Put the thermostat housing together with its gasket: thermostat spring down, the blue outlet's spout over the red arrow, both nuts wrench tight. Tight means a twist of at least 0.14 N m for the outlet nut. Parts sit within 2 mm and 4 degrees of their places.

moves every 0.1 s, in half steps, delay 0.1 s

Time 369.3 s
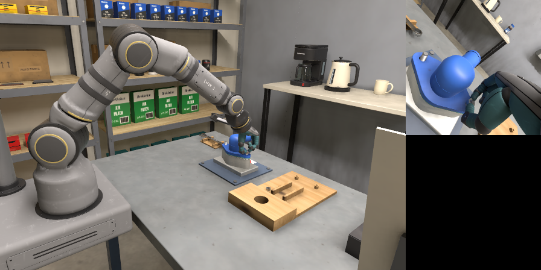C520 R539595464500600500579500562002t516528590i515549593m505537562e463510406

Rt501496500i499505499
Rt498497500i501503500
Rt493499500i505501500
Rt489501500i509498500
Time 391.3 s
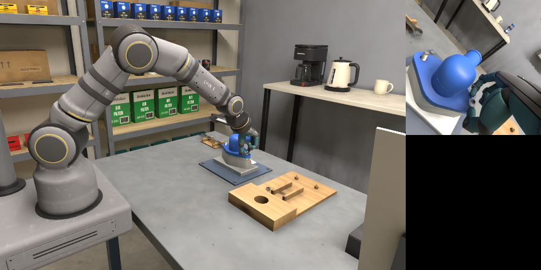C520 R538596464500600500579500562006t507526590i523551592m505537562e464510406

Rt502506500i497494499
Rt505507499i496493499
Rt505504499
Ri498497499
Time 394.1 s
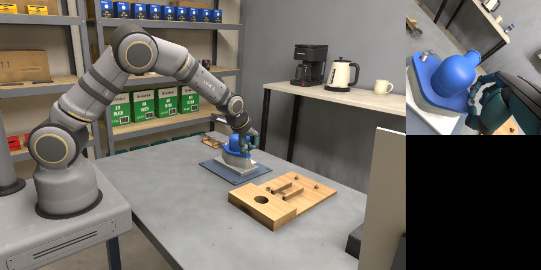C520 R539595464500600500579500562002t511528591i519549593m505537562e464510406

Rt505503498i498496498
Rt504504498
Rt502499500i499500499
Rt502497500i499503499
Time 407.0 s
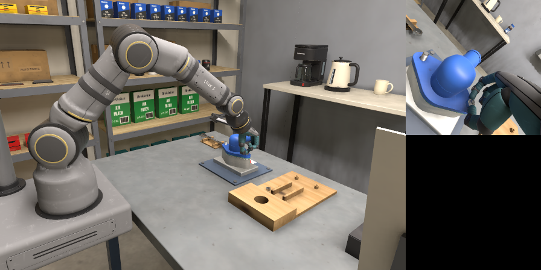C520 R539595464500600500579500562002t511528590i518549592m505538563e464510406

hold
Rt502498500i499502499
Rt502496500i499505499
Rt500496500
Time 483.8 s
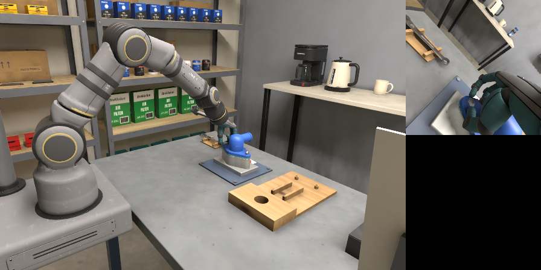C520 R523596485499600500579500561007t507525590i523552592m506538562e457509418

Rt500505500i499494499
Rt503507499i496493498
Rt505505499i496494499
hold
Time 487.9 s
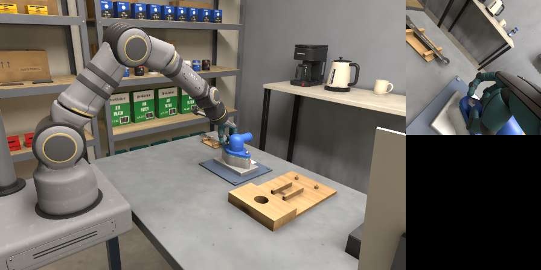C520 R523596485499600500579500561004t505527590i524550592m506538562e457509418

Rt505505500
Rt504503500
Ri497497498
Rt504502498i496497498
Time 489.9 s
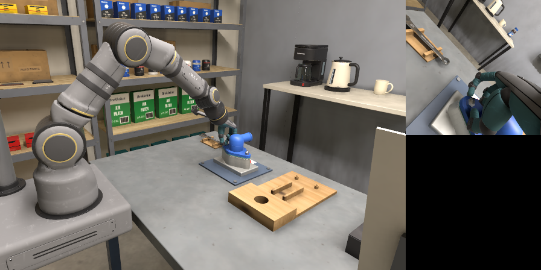C520 R523596485499600500579500561002t505528590i524549592m506538562e457509418

Rt504503499i497496498
Rt504502499
Rt505502499i497497498
Rt505502499i496497498
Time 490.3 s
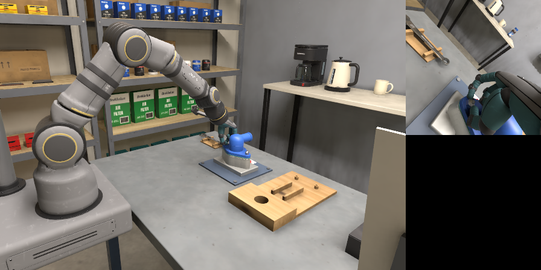C520 R523596485499600500579500561001t507529590i522547592m506538562e457509418

Rt506502499i496497498
Rt506503499i496497498
Rt506503498i497496497
Ri498496498
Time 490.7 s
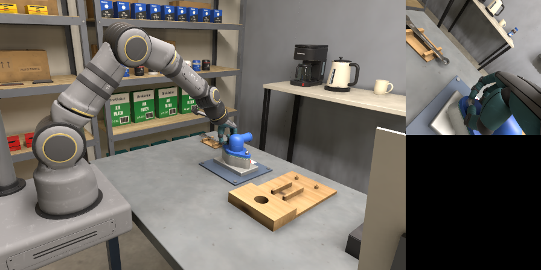C520 R523596485499600500579500561003t512528590i518549593m506538562e457509418

hold
R500500500t502498500i499502500
Rt502497500i499505499
Rt500496500
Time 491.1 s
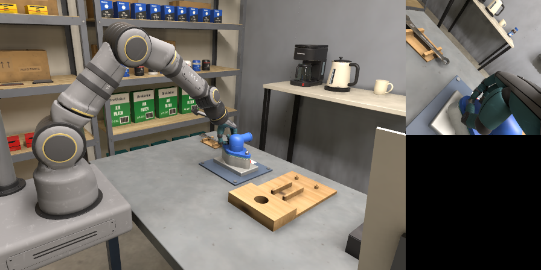C520 R523596485499600500579500561004t515527590i515550592m506538562e457509418

Rt496498500i503503500
Rt492500500i507499500
Rt490502500i509497500
Rt492503500i506496500
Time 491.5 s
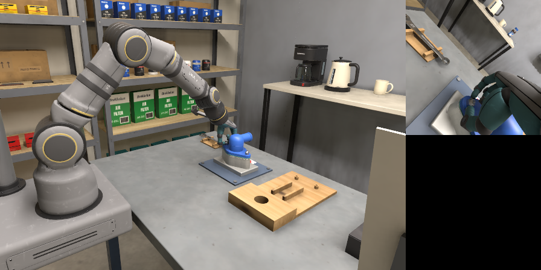C520 R523596485499600500579500561008t512525590i518554592m506538562e457509418

Rt497504500i502495500
Rt502505500i498494499
Rt504506499i496493498
Rt505504499
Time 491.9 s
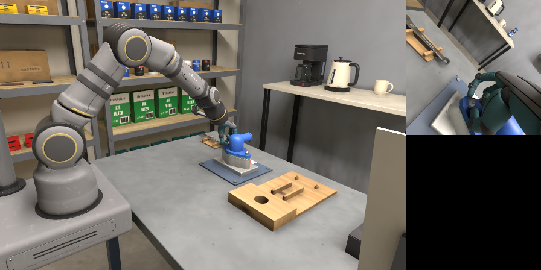C520 R523596485499600500579500561001t506529590i523547592m506538562e457509418

Ri497496499
Rt505502499i497497498
Rt505502499i497497498
Rt506502499i497497498
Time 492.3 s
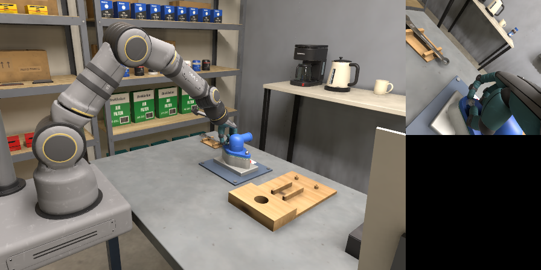C520 R523596485499600500579500561001t508529590i521548592m506538562e457509418

Rt506503498i496497497
Rt506503498i496496498
Ri497496498
Rt504504498
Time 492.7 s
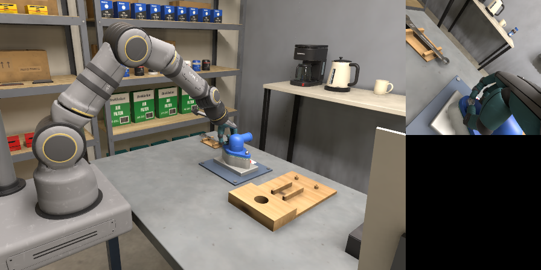C520 R523596485499600500579501561003t513528590i516549592m506538562e457509418

Rt502499500i499501500
Rt502497500i500504500
Rt501496500i499505500
Rt498498500i502503500
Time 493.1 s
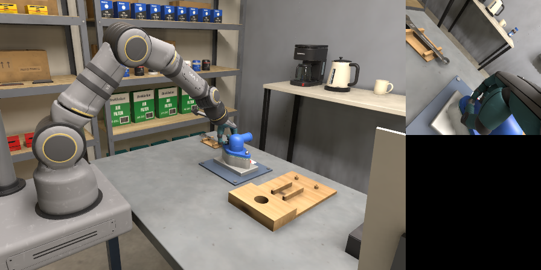C520 R523596485499600500579500561005t515526590i515551592m506538563e457509418

Rt494499500i506500500
Rt490501500i509498499
Rt491502500i508496499
Rt495503500i504496499
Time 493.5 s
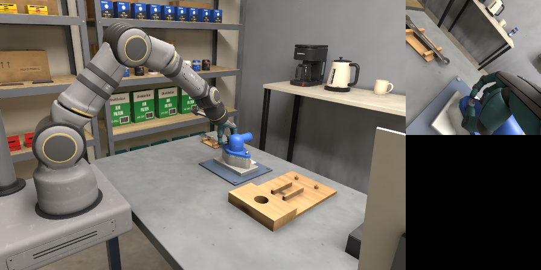C520 R523596485499600500579500561007t508525590i522552592m506538563e457509418

Rt500505499i499494499
Rt503507499i496493499
Rt505505499
hold
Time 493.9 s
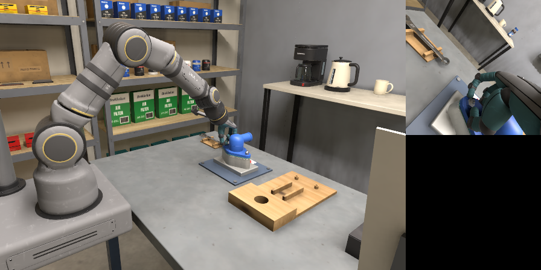C520 R523596485499600500579500561000t506530590i523547592m506538563e457509418

Ri497497498
Rt505502499
Rt506502499i496497498
Rt506502499i496497498
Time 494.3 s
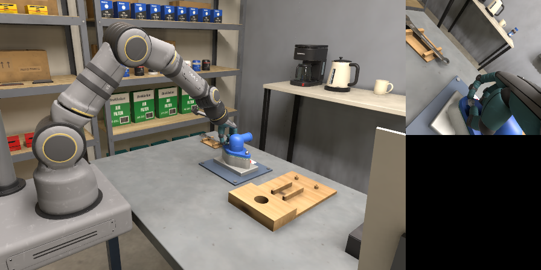C520 R523596485499600500579500561001t508529590i521548592m506538563e457509418

Rt506503499i496497498
Rt506503498i497496498
hold
Rt503499499i499500499
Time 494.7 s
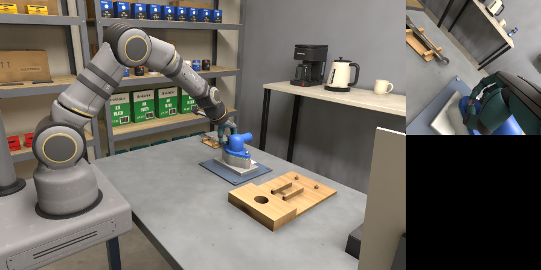C520 R523596485499600500580500561003t513528590i517549592m506538563e457509418

Rt502498500i499502500
Rt502497500i499505500
Rt499497500i500504500
Rt495499500i504502500
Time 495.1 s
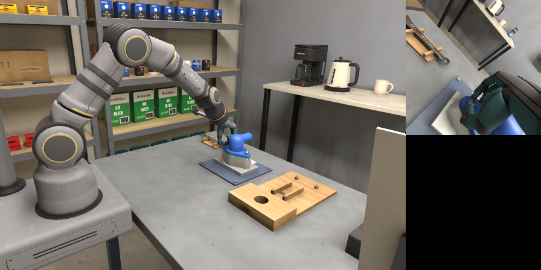C520 R523596485499600500579501561007t516525590i515552592m506538563e457509418

Rt491500500i508499499
Rt490502500i509497499
Rt493503500i505496500
Rt498504500i501495500
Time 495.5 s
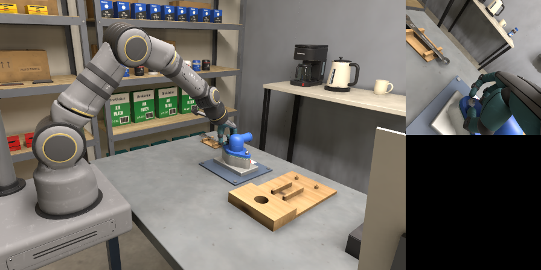C520 R523596485499600500579500561006t506525590i524552592m506538562e457509418

Rt503506499i498493499
Rt505507499i496493498
Rt505504499
Ri497497498
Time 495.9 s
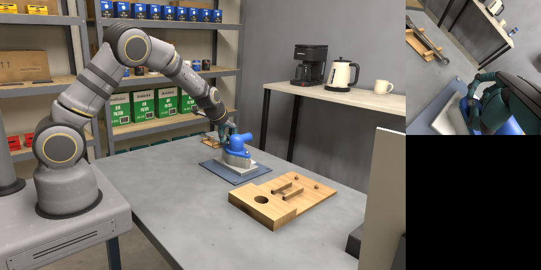C520 R523596485499600500579500561000t506530590i523547592m506538563e457509418

Rt505502499i497497498
Rt505502499i496497498
Rt506502499i496497498
Rt507502498i496497498
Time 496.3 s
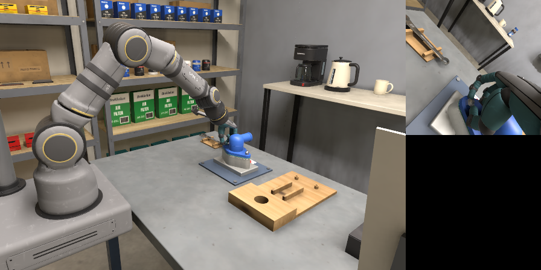C520 R523596485499600500579500561001t508529590i520548592m506538562e457509418

Rt507503498
Rt506504498i498496498
Rt505504498
Rt503499500i499501500
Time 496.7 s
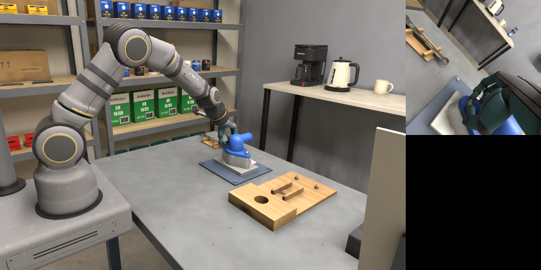C520 R523596484499600500580500561003t514527590i516549592m506538563e457509418

Rt502497500i499504500
Rt501497500i500505500
Rt497498500i502503500
Rt493500500i507500500
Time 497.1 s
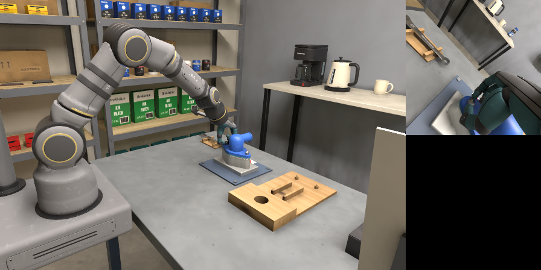C520 R523596485499600500579501561008t516525590i515553592m506538563e457509418

Rt490501500i509497500
Rt491502500
Rt496503499i503496499
Rt501505499i499494498
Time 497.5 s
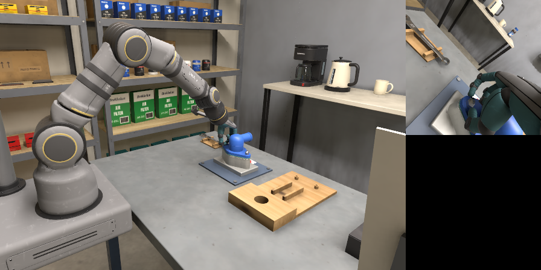C520 R523596485499600500579500561006t505526590i524551592m506538563e457509418

Rt504507499i496493498
Rt505505500
hold
Rt504503499i497497499
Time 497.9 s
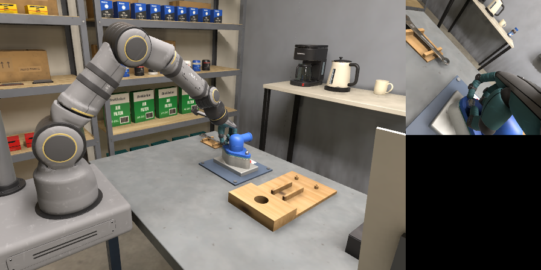C520 R523596485499600500579500561000t507530590i522547592m506538563e457509418

Rt505502498
Rt505502498i496497498
Rt505502498i496497498
Rt505503499
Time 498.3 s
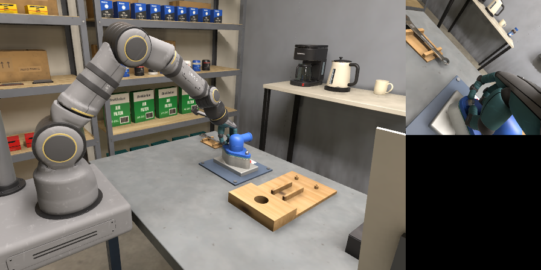C520 R523596485499600500579500561002t510529590i519548592m506538562e457509418

Rt505503499i497497498
Rt505503499
Rt503499500i499500499
Rt502498500i499503500
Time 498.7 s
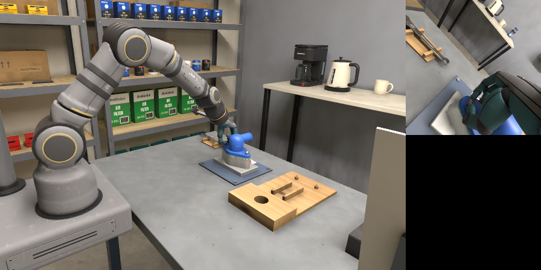C520 R523595485499600500579500561003t514528590i515549592m506538562e457509418

Rt501497500i499505500
Rt499497500i501504500
Rt495498500i505502500
Rt491500500i509498500
